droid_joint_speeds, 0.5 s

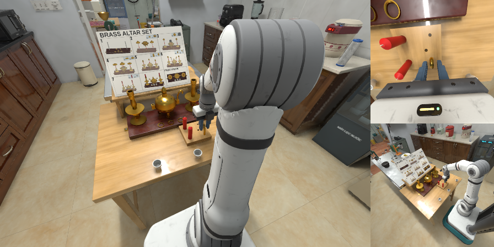R joints 24 5 121 0 54 -22, 419 -160 67, 0 0 -100, -4 -100 0, 25. Torso joints 273. Base. Head -23 43. Camera 0 117 550, 67 -29 -68, -39 -92 0

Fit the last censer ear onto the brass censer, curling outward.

[0.00, 0.02, 0.02, 0.00, -0.04, 0.00, 1.00, 0.000, 0.000, 0.000, 0.000, 0.00, 0.00]
